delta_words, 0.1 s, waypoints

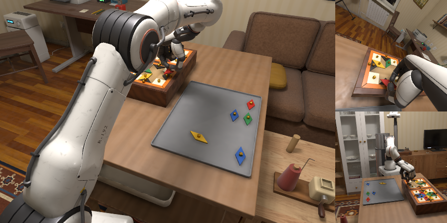R 22 460 841, 1 100 -2, -69 2 72, 0, tips 24 52 155, 26 79 157, 9 62 99, -14 58 89, -31 56 80. Base. Camera 578, 2 63 77, 100 -3 0

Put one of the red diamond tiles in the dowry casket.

R left 39 down 3 away 46 tipaway 1 ccw 1t500501499i500499499m500500500r500501500l501500501 B500500500
